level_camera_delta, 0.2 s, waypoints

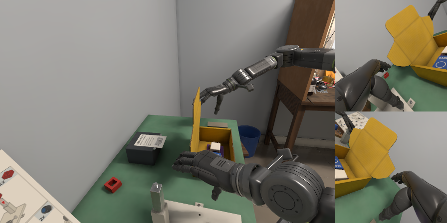R 162 356 717, -46 88 -12, -85 -47 -24, 96, tips 15 -12 123, 21 105 124, 4 106 125, -13 107 122, -28 104 103. L 55 358 316, -33 88 33, 63 47 -62, 96, tips 15 12 123, 21 -106 124, 4 -106 125, -13 -107 122, -28 -104 102. Base. Camera 471, -3 44 90, 100 7 0

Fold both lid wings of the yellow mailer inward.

R498500492i500500500m500500500r500500500l500500501 L502500508 B500500500
